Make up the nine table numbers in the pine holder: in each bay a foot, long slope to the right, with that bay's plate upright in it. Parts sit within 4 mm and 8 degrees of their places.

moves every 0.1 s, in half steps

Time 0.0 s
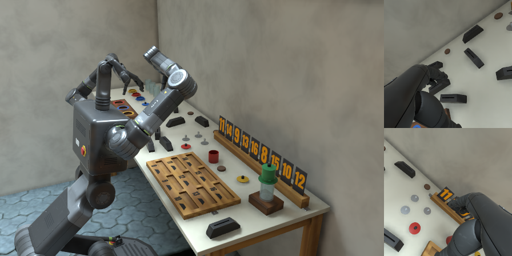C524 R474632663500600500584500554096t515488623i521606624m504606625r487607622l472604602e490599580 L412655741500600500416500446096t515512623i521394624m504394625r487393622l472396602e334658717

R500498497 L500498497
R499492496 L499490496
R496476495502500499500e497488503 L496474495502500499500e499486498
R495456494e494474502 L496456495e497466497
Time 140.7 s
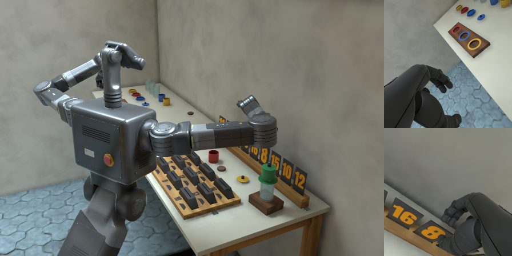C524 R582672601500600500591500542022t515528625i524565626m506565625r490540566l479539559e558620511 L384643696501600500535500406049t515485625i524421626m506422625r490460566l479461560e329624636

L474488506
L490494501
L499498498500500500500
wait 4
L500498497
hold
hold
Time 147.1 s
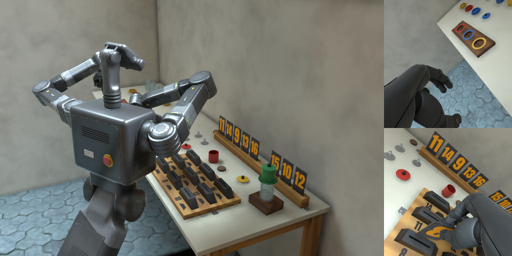C524 R464673612505600502591494541000t515538625i524550625m506554624r490542556l478542551e511602583 L382643697500600500536500407049t515485625i524421626m506422625r490460566l479461560e328623635

Re496528511
hold
hold
hold
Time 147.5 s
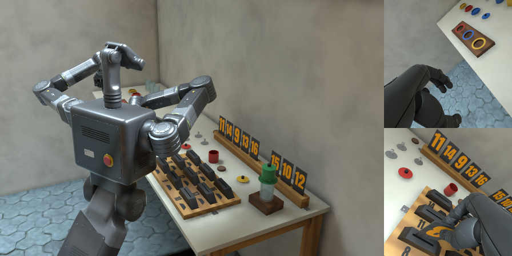C524 R463674612505600502591495542000t515538625i524550626m506554624r490543556l478542551e511606584 L382642697500600500536500407049t515485625i524421626m506422625r490460566l479461560e328623635

R502500496501512504500
R503502495501524507500
R505504493502530509500
R505504496504528507500
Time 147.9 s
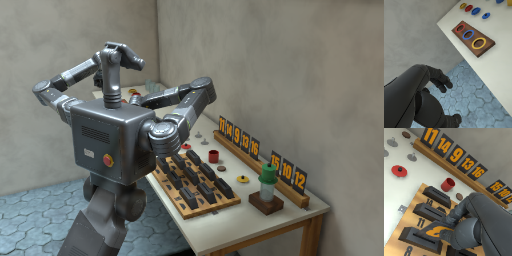C524 R463675612502600502595498532000t515538625i524550626m506554624r490543556l478542551e512608585 L382643697500600500536500407049t515485625i524421626m506422625r490460566l479461560e328623635

R503502495502518506500
hold
hold
hold
R500502497
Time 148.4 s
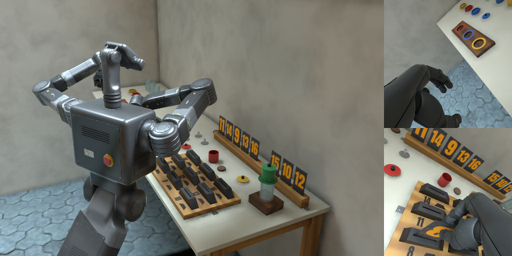C524 R464676611499600504598500522000t515538625i524550626m506554624r490543556l478542551e512609585 L382642697500600500536500407049t515485625i524421626m506422625r490460566l479461560e328623635

R500506497499500498500
R500512497
R502516499
R502520499
